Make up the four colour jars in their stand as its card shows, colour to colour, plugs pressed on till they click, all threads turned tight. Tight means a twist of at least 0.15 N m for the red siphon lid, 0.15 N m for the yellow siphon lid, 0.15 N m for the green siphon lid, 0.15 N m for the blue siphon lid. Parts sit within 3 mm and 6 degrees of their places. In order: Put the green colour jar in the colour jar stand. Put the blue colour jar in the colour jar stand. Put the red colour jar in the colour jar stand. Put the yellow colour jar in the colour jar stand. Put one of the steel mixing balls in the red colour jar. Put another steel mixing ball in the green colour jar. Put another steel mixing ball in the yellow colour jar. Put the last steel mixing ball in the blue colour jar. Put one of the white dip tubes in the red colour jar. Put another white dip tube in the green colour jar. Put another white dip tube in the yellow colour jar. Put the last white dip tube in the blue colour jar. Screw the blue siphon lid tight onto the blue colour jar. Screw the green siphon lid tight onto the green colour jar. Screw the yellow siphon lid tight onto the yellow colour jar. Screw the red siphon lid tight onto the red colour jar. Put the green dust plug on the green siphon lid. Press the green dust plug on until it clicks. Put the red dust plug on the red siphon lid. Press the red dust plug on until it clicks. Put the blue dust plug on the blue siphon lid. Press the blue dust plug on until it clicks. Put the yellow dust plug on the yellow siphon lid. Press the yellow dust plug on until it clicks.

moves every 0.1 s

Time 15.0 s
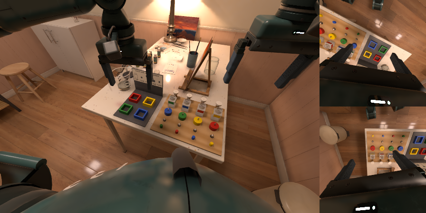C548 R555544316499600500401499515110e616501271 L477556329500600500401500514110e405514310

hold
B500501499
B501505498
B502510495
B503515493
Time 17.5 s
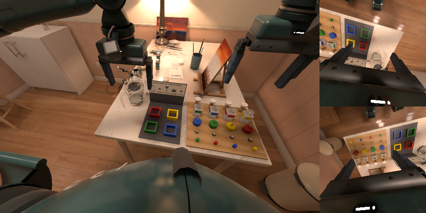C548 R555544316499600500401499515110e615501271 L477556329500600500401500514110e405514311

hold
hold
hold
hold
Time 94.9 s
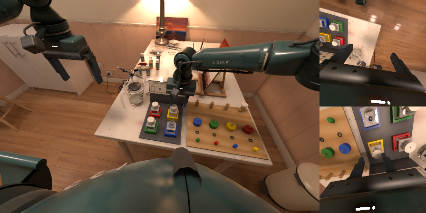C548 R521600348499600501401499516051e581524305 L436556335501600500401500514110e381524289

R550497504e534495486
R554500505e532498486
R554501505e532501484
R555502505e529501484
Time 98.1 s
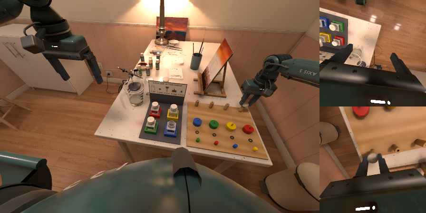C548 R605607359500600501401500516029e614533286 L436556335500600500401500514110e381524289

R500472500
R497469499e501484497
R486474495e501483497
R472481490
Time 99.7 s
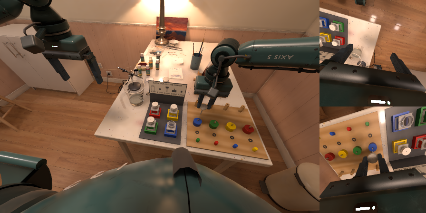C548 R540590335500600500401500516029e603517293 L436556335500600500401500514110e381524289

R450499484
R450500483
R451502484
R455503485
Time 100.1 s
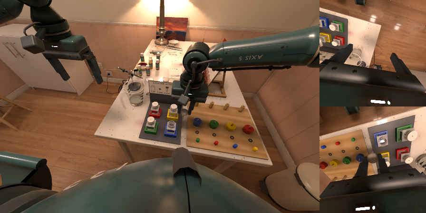C548 R522590329500600500401500516029e590515300 L436556335500600500401500514110e381524289

R465502488
R475502492
R487501496
hold
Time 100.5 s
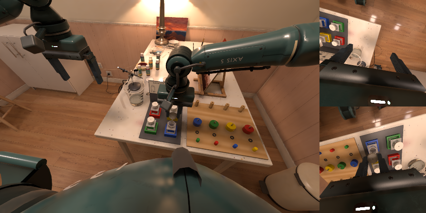C548 R511591325499600500401499516029e581515303 L436556335500600500401500514110e381524289

R500500500
hold
R501502500
R501509501
R500517501
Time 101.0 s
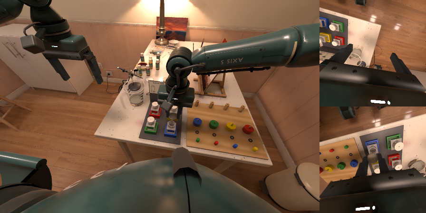C548 R511592325499600500401499516029e581516303 L436556335500600500401500514110e381524289

R500523501e495509504
R500525500
R500520500
R500514500
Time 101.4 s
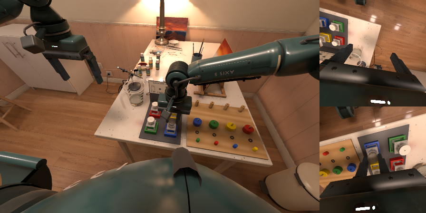C548 R511601325499600500401499516029e580520305 L436556335500600500401500514110e381524289

R500508500
R500504500501500500512
hold
R500501500
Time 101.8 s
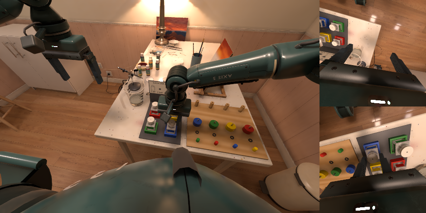C548 R511604325499600501401499516041e579521305 L436556335500600500401500514110e381524289

hold
R500499500
R500495500
R501489500500500500520
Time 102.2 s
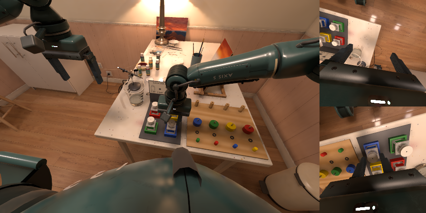C548 R511602325499600501401499516041e580521305 L436556335500600500401500514110e381524289

R505482502
R512478504
R524486509
R535499513
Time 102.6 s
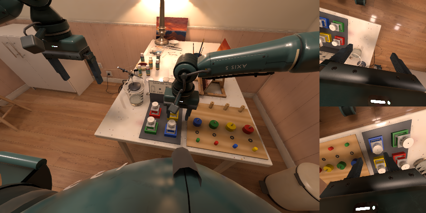C548 R516596327499600501401499516061e585518302 L436556335501600500401500514110e381524289

R543512516
R545520517499500499500e525509490
R543524516
R539524515
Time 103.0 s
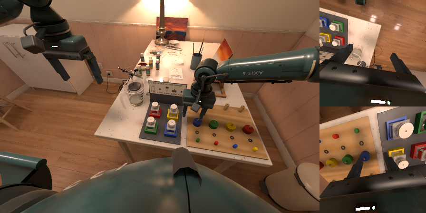C548 R536604335500600500401500515061e596522298 L436557335501600500401500514110e381524289

R531520511
R522515508
R511508505
hold
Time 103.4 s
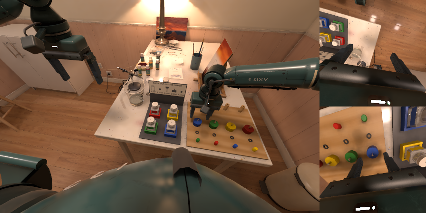C548 R544610338500600500401500515061e600526296 L436557335500600500401500514110e380524289

hold
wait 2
R500506498
R500514496500500500490
R500521497
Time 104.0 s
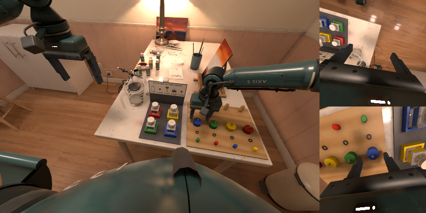C548 R544612337500600500401500516059e600527297 L436557335500600500401500514110e381524289

R499521499
R500515500
R500507500
R500502500
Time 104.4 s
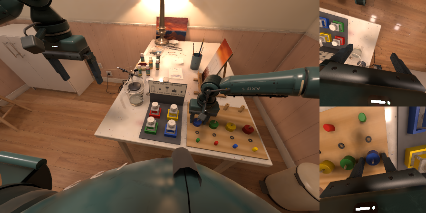C548 R544618337500600500401500515051e599531297 L436557335500600500401500514110e381524289

hold
R500500500500500500483
hold
hold
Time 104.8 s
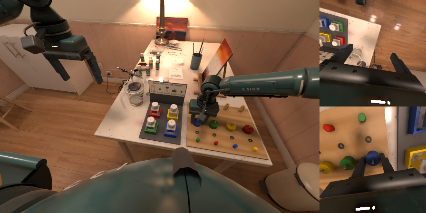C548 R544619337500600500401500515039e599531297 L436557335500600500401500514110e381524289

hold
R500499500
R500495500
R499490499500499500500
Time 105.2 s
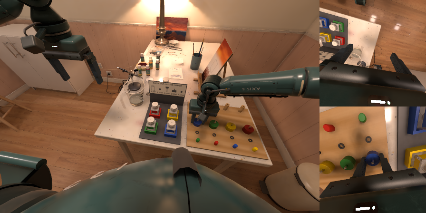C548 R544618337500600500401500515038e600530297 L436557335500600500401500514110e381524289

R497485495500493500500
R494483491500486500500
R491482489500482500500
R489482490500481500500e498487499
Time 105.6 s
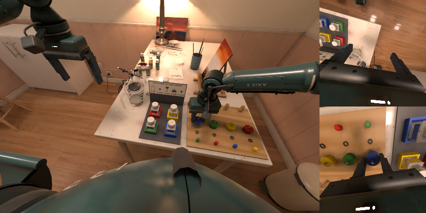C548 R541611334500600501400500499038e600527296 L436557335500600500401500514110e381524289

R487483491500481500500
R485484492500481500500
R483485493500481500500
R482486494499482500500
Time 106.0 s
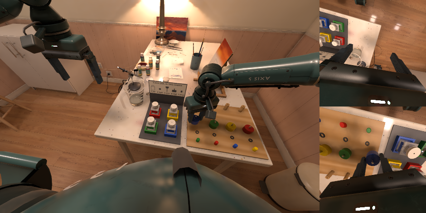C548 R535604330500600501404500472038e598522297 L436556335500600500401500514110e381524289

R480487494499482500500
R480488495500482500500
R480489496500481500500
R480489496500481500500
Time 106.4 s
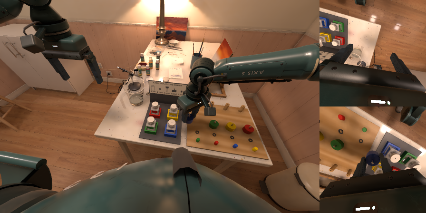C548 R527599328500600500415500447038e594520299 L436556335500600500401500514110e381524289

R478491496500481500500
R477493496500481501500
R477495496500482501500e483497507
R478498497500482500500
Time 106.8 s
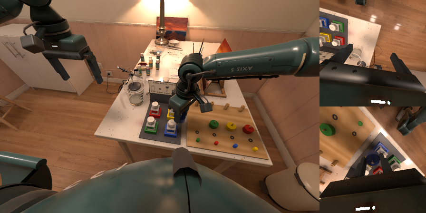C548 R518596326499600500432499426038e587520302 L436556335500600500401500514110e381524289

R480503497500483500500
R484507497500485500500
R491505498500491500500
R496502499
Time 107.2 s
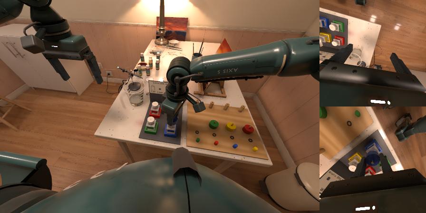C548 R511598325499600500449500414038e582521304 L436556335500600500401500514110e381524289

hold
R500500500
R500501500
R500505500
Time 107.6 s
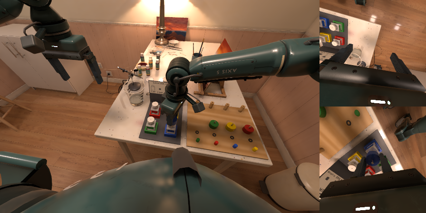C548 R511598325499600500449500414038e581521304 L436556335500600500401500514110e381524289

R500509500
R500512500
R500512500
R500509500
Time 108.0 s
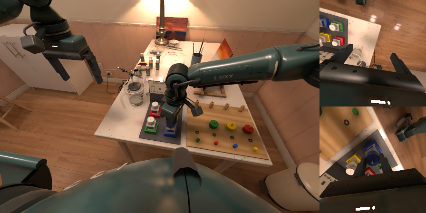C548 R511603325499600500449500414038e581523305 L436556335500600500401500514110e381524289

R500504500500503500500
R500502500500522500500
R500502500500543500500
R500502500500555501500e497495500
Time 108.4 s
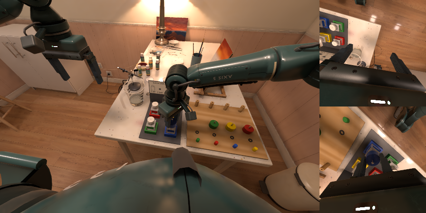C548 R511603325500600500420500440038e580523305 L436556335500600500401500514110e381524289

R500502500500557501500
R500502500500557501500
R500502500500557500500
R500502500500558500500e495494500
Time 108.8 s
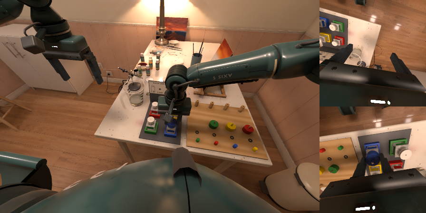C548 R511603325500600500400500507038e580521305 L436557335500600500401500514110e381524289

R500502500500558501500
R500502500500557501500
R500502500500557501500e496492499
R500502500500557500500
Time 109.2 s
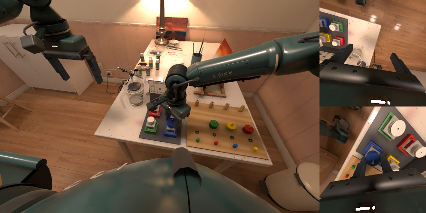C548 R511603325499600500436500577038e578518305 L436556335500600500401500514110e381524289

R500502500501558500500
R500502500501557500500
R500502500500557501500
R500502500500558501500e494491499
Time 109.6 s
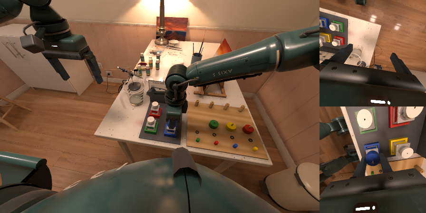C548 R511603325499600500521500598038e577515304 L436556335500600500401500514110e381524289

R500502500500558500500
R500502500500557500500
R500502500500557500500
R500502500500557500500e491489498
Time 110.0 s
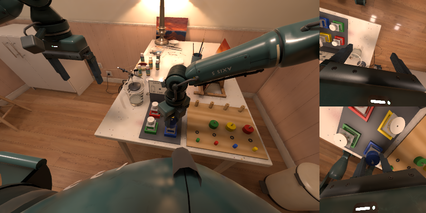C548 R511603325499600500586501552038e574511304 L436556335500600500401500514110e381524289

R500502499500557500500
R499502499500557500500
R499502499500557500500
R499502499499557500500e487487497
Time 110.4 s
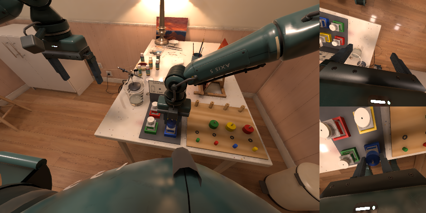C548 R511603325500600501597501474038e571506302 L436556335500600500401500514110e381524289

R499502499499558501500
R499502499500557501500
R499503499500557500500
R499503499499557500500
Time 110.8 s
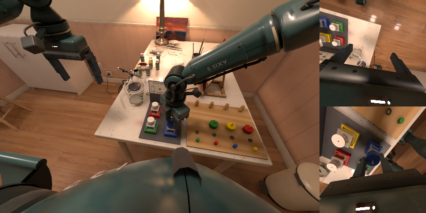C548 R511603325500600501548501412038e565501300 L436557335500600500401500514110e381524289

R499503499499554500510
R499502499500535500500
R499501499500514500500
hold
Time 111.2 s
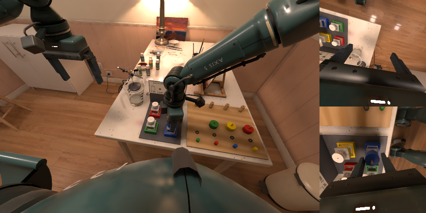C548 R511604325500600500509500400048e561497299 L436557335500600500401500514110e381524289

R500500500
hold
hold
hold
R500500500500477500500
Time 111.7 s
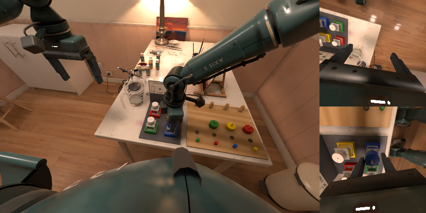C548 R511604325499600500509500400048e561498299 L436556335500600500401500514110e381524289

R501500500500454500500
R501500500500443500500
R501500501500442500500
R500500501500442500500
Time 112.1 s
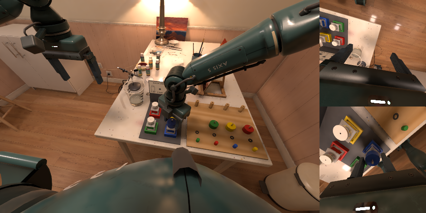C548 R511604325500600500579500439048e567503301 L436557335501600500401500514110e381524289

R500500501500442500500
R501500500500442500500
R501500500501442500500
R500500501500442500500e509510502
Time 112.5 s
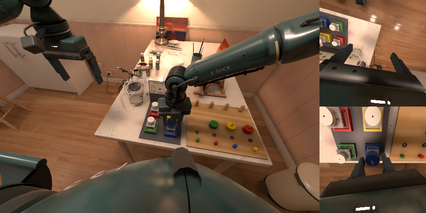C548 R511604325499600501598500518048e572509303 L436557335500600500401500514110e381524289

R500500500500442500500
R500499501500442500500
R501500500500442500500
R501500501500442500500e506508501
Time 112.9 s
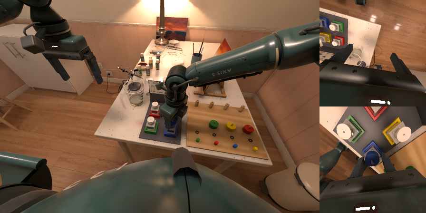C548 R511604325499600500553500585048e575513304 L436556335500600500401500514110e381524289

R500500500500442500500
R500499500500441500500
R500500500500442500500
R501500500500442500500
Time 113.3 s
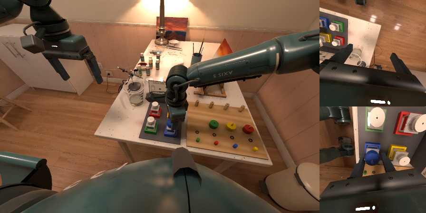C548 R511603325499600500483499599048e578517304 L436556335500600500401500514110e381524289

R500500500500442500500e503506501
R500500500500442499500
R500500501500445499500
R500500500500464500500
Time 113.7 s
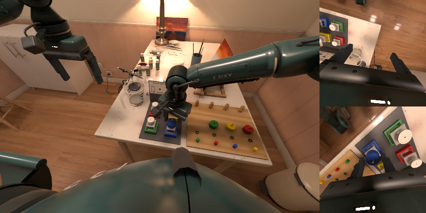C548 R512604325499600500413499549048e579520305 L436557335501600500401500514110e381524289

hold
R500500500500498500500
R500500500500500500485
hold
